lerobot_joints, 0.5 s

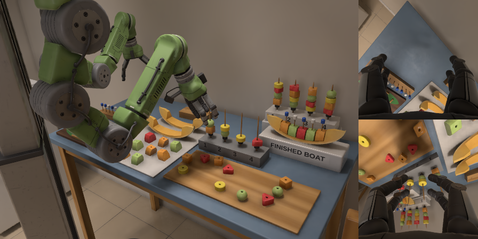R joints -21 -26 48 113 112 147 47, 428 -100 167, 39 1 -92, 0 100 1, 41, tips 19 -28 146, 18 29 146, -18 29 146, -18 -28 146. L joints 45 -24 73 79 115 154 -128, 363 479 174, 15 14 -98, 94 -31 10, 126, tips 18 74 147, 18 -74 147, -18 -74 147, -18 74 147. Torso joints 718. Base. Camera 37 -910 583, 31 85 -43, 92 -38 -8
{"right_j1.pos": -21.0, "right_j2.pos": -26.1, "right_j3.pos": 48.0, "right_j4.pos": 112.6, "right_j5.pos": 112.3, "right_j6.pos": 146.9, "right_j7.pos": 47.0, "right_grip.pos": 32, "right_thumb_x.pos": 18.8, "right_thumb_y.pos": -28.3, "right_thumb_z.pos": 146.3, "right_index_x.pos": 18.4, "right_index_y.pos": 28.5, "right_index_z.pos": 146.3, "right_middle_x.pos": -18.4, "right_middle_y.pos": 28.8, "right_middle_z.pos": 146.3, "right_ring_x.pos": -18.4, "right_ring_y.pos": -28.2, "right_ring_z.pos": 146.3, "left_j1.pos": 45.1, "left_j2.pos": -24.2, "left_j3.pos": 72.6, "left_j4.pos": 78.7, "left_j5.pos": 114.7, "left_j6.pos": 154.5, "left_j7.pos": -128.4, "left_grip.pos": 100, "left_thumb_x.pos": 18.4, "left_thumb_y.pos": 74.0, "left_thumb_z.pos": 146.6, "left_index_x.pos": 18.4, "left_index_y.pos": -74.1, "left_index_z.pos": 146.5, "left_middle_x.pos": -18.4, "left_middle_y.pos": -74.1, "left_middle_z.pos": 146.5, "left_ring_x.pos": -18.4, "left_ring_y.pos": 74.1, "left_ring_z.pos": 146.5, "t1.pos": 717.9, "forward.pos": 0.0, "left.pos": 0.0, "turn_left.pos": 0.0}

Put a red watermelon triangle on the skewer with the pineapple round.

{"right_j1.pos": -17.8, "right_j2.pos": -24.9, "right_j3.pos": 39.5, "right_j4.pos": 115.4, "right_j5.pos": 108.1, "right_j6.pos": 143.8, "right_j7.pos": 64.0, "right_grip.pos": 33, "right_thumb_x.pos": 18.8, "right_thumb_y.pos": -28.4, "right_thumb_z.pos": 146.3, "right_index_x.pos": 18.4, "right_index_y.pos": 28.7, "right_index_z.pos": 146.3, "right_middle_x.pos": -18.4, "right_middle_y.pos": 28.9, "right_middle_z.pos": 146.2, "right_ring_x.pos": -18.4, "right_ring_y.pos": -27.8, "right_ring_z.pos": 146.2, "left_j1.pos": 45.1, "left_j2.pos": -24.2, "left_j3.pos": 72.6, "left_j4.pos": 78.7, "left_j5.pos": 114.7, "left_j6.pos": 154.5, "left_j7.pos": -128.4, "left_grip.pos": 100, "left_thumb_x.pos": 18.4, "left_thumb_y.pos": 74.0, "left_thumb_z.pos": 146.6, "left_index_x.pos": 18.4, "left_index_y.pos": -74.1, "left_index_z.pos": 146.5, "left_middle_x.pos": -18.4, "left_middle_y.pos": -74.1, "left_middle_z.pos": 146.5, "left_ring_x.pos": -18.4, "left_ring_y.pos": 74.1, "left_ring_z.pos": 146.5, "t1.pos": 717.9, "forward.pos": 0.1, "left.pos": 0.0, "turn_left.pos": 0.0}
